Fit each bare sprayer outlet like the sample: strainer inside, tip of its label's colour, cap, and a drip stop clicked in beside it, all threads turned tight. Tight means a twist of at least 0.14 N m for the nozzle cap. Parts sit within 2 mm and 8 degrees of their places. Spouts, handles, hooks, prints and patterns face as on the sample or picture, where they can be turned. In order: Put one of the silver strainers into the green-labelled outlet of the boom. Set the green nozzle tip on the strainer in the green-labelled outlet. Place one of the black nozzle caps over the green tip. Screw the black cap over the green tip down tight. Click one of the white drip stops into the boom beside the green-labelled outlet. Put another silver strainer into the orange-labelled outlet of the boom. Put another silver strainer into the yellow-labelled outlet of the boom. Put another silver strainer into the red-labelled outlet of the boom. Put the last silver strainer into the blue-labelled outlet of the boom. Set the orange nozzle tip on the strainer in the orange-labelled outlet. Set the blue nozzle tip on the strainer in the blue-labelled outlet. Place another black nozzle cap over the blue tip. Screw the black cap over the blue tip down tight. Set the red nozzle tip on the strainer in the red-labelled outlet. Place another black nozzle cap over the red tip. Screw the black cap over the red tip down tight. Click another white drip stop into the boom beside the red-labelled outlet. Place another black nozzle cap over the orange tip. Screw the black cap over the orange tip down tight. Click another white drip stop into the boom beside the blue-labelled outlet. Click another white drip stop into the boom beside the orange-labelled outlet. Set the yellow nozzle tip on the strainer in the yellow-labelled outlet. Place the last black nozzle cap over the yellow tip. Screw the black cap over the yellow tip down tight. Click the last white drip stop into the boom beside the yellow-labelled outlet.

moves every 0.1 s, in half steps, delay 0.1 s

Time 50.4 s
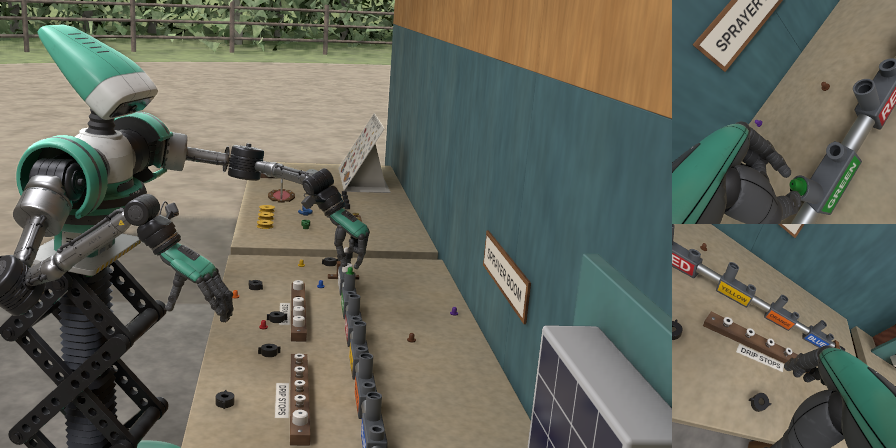C516 R439651607500600500598500481096t515488623i521606624m504606625r487607622l472604602e344647621 L516664728500600500408500539009t515471624i515437626m507457566r490459559l478460553e440619804

L488480589500516500500t500514500i500486499r500500502e477490584
L485494604500520500500t500509500i500490500m500500502r500500502e469496593
L484504611499522501500m500500503r500500502l501500502
L482510610499524501500r500500502
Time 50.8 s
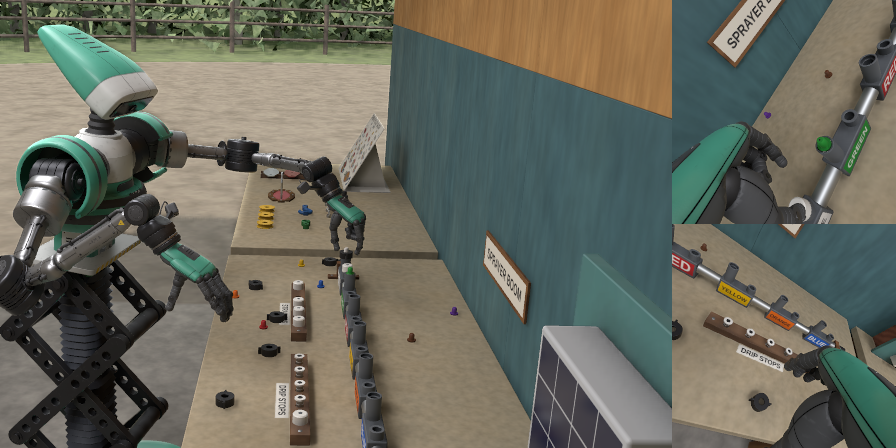C516 R439651608500600500598500481096t515488623i521606624m504606625r487607622l472604602e344647621 L513661747501600500413500550029t515484624i515423625m507457571r490459562l478461558e436617820

L484510609500526500500r500500502
L484518609501528501500r500500502l500500501
L484520609501528501500m500500501
L484526609500528503500r500500502
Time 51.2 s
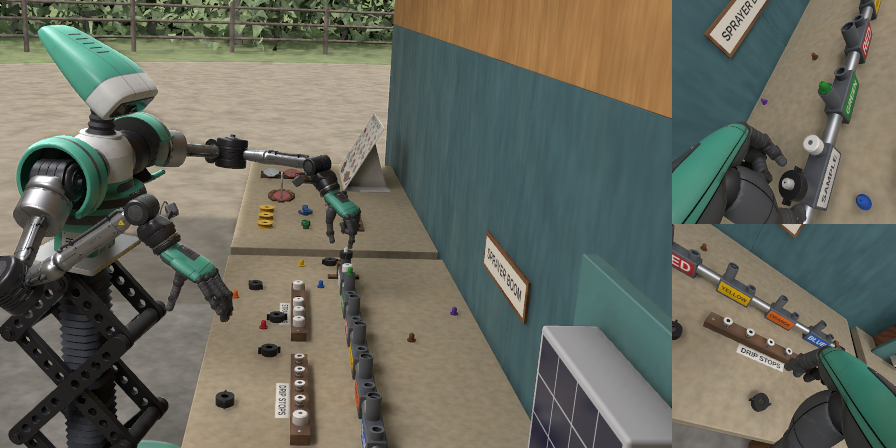C516 R439651607500600500598500481096t515488623i521606624m504606625r487607622l472604602e345647621 L509664769500600500424500565030t515484624i515422626m507457574r490459565l479461559e426619836

L484530606499528501500
R500500500 L485536604500528500500e465500533
L485540601501528501500e473500524
L486544597501528501500
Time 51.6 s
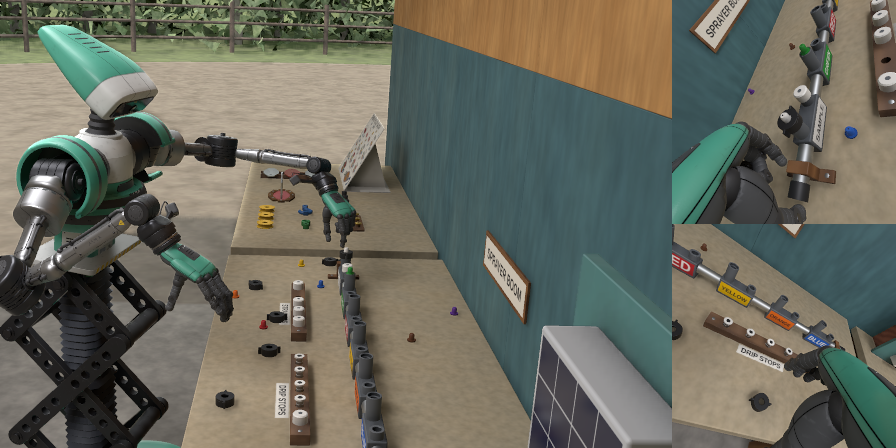C516 R439650607500600500598500481096t515488623i521606624m504606625r487607622l472604602e344647621 L506670792500600500439500579030t515484624i515422626m507457574r490459566l479461559e417620846

L487546584500524500500
L490544569501522499500
L493536547501520501500
L495526530501516501500
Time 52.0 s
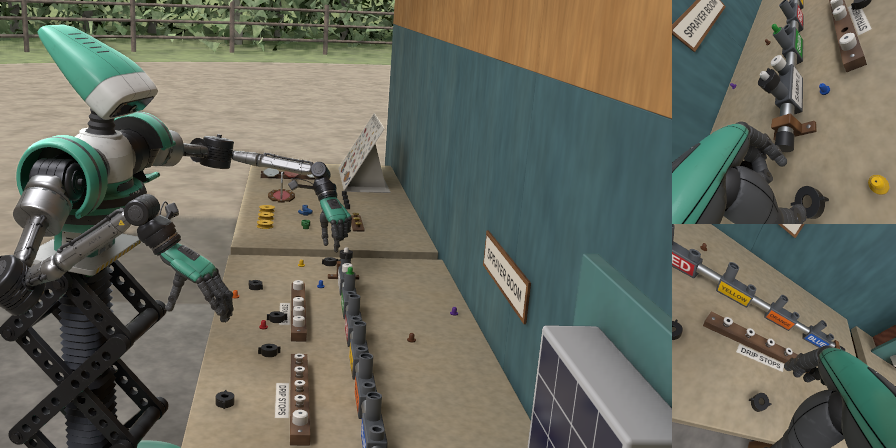C516 R439651607500600500598500481096t515488623i521606624m504606625r487607622l472604602e344647621 L503680808500600500453500588030t515484624i515422626m507457574r490459566l479461559e413621848

L498514514
L499504504500504500500
L500500500
hold
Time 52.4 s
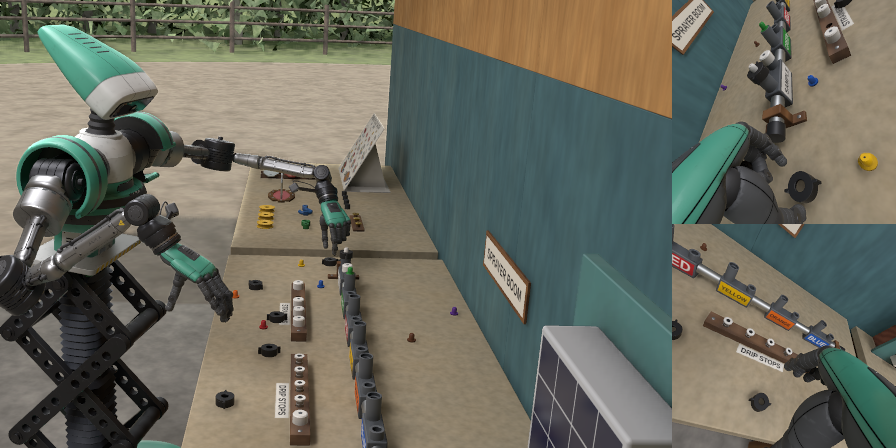C516 R439651607500600500598500481096t515488623i521606624m504606625r487607622l472604602e344647621 L503682811500600499459500591030t515484624i515422626m507457574r490459566l479461559e414623847

hold
L503510497
L505520494
L504528496
L501530499
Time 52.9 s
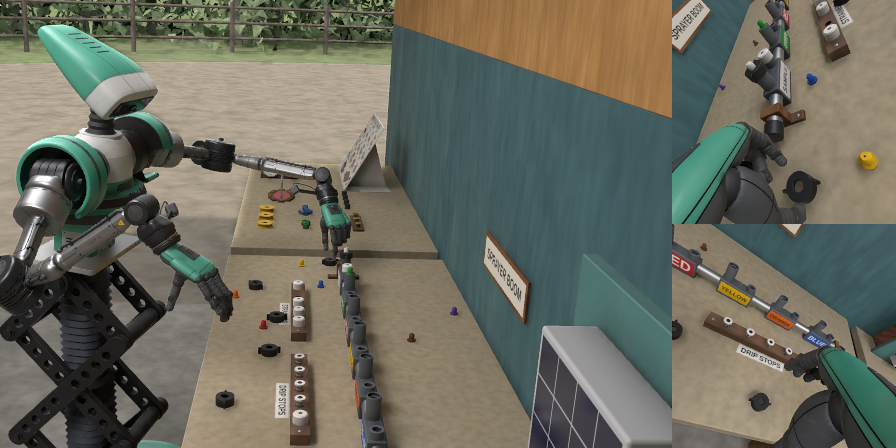C516 R439651607500600500598500481096t515488623i521606624m504606625r487607622l472604602e344647621 L503685810500600500459500591030t515484624i515422626m507457574r490459566l479461559e415624846

L499526499
L499518499t500497500i500504500
L500510500t500495500i500506500
Li500506500
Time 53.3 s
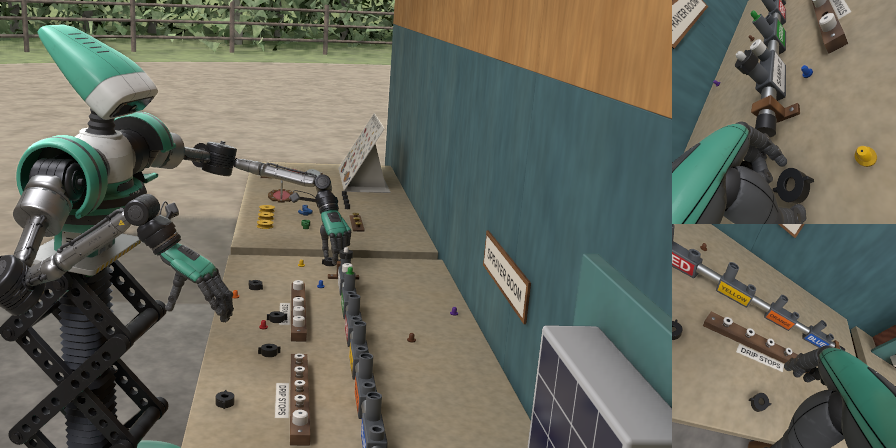C516 R439651607500600500598500481096t515488623i521606624m504606625r487607622l472604602e344647621 L503690810500600500459500591029t515484624i515423626m507457574r490459566l479461559e416626845

L500502500t500496500i500506500
Lt500496500i500506500
L500502500i500507499
L500502500t500498500i500504499
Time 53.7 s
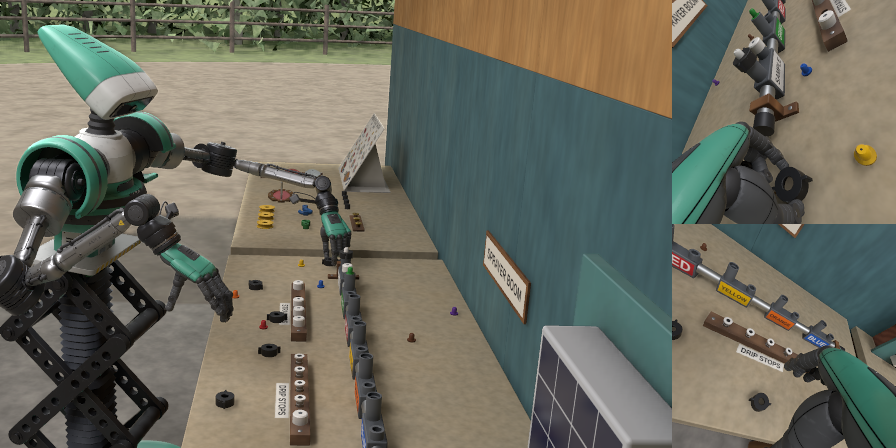C516 R439651607500600500598500481096t515488623i521606624m504606625r487607622l472604602e344647621 L503691810500600500459500591021t515479624i515430626m507457574r490459566l479461559e416626845

Lt501492498i501510497m500500498r500500498l500500499
Lt501484497i502515496m500500497r500500497l501500497
Lt501482496i502517496m500500497
Lt501482496i502517496m500500497r500500497
Lm500500497r500500497l501499497
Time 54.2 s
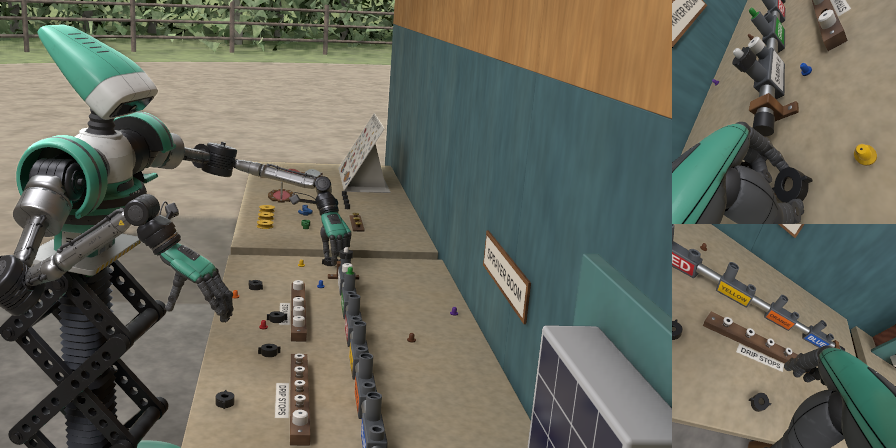C516 R439651607500600500598500481096t515488623i521606624m504606625r487607622l472604602e344647621 L503691810500600500459500591019t515478624i515432625m507457571r490459564l479461557e416626845

L500492500500498500500i503517495m500500497
L500482500500496500500m500500497r500500497
L501466496500490500500m500500497r500500497l500500498
L502452489500482500500
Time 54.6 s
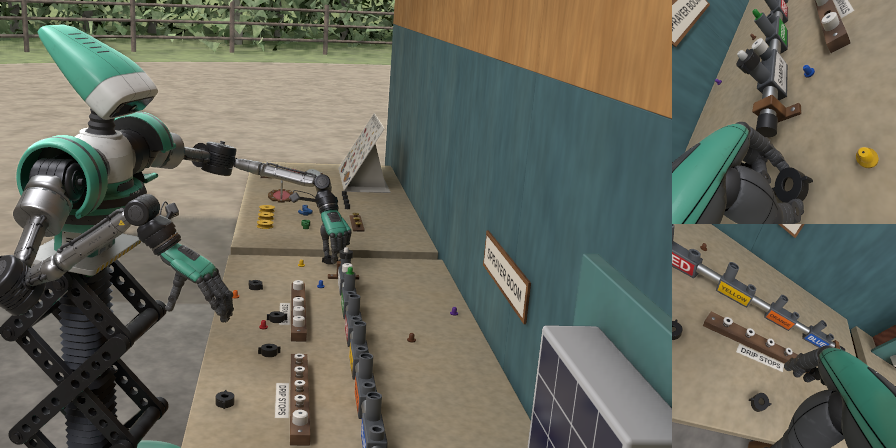C516 R439651607500600500598500481096t515488623i521606624m504606625r487607622l472604602e344647621 L503689810500600500457500590019t515478624i515432625m507457568r490459560l479460554e415626845

L503440473500476500500m500500497r500499497l500500498
L506436460500474500500e491470513
L508442446500472500500
L510448434499470499500m500499498r499499499l500499499
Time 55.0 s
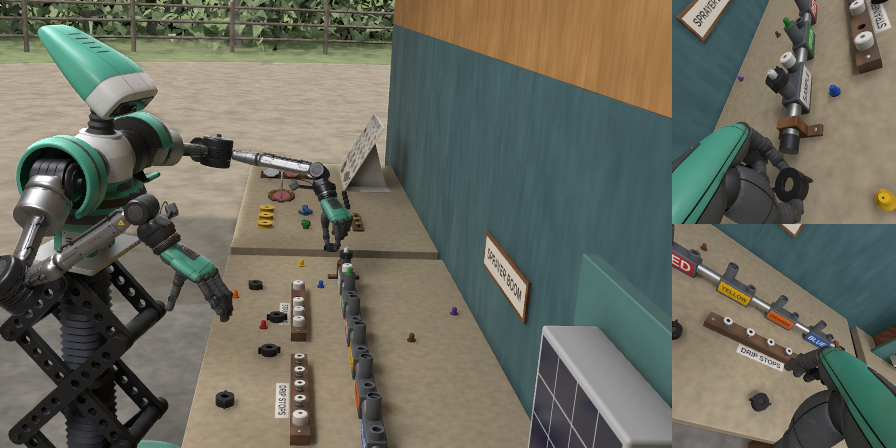C516 R439651607500600500598500481096t515488623i521606624m504606625r487607622l472604602e344647621 L504677804500600500442500581019t515478624i515432625m507457565r490459557l479460552e413621848

L511456427499468499500
L511460424500466500500
L511466421500464500500t502482496m500499499r500499499l500499499
L512470420500462500500
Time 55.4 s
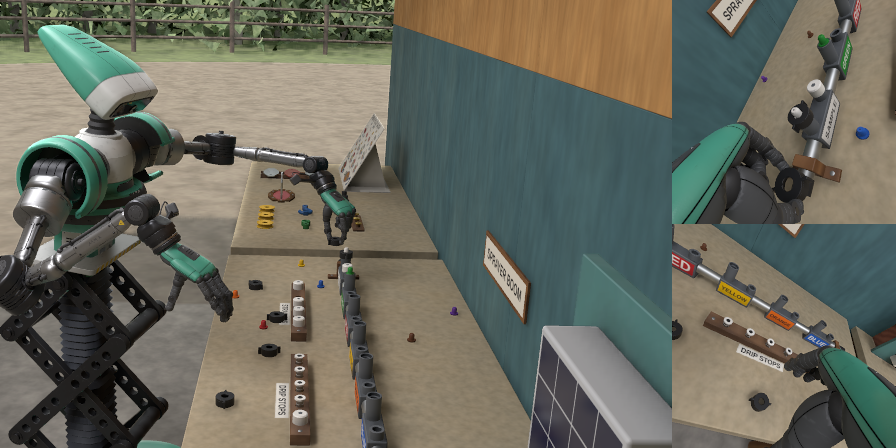C516 R439651607500600500598500481096t515488623i521606624m504606625r487607622l472604602e344647621 L507668789500600500424500566019t515478624i515432625m507456563r490458557l478459551e416618847

L514474418499460499500
L512476417499460499500
L512480417499460499500e544494451
L512482417500460500500e546492442
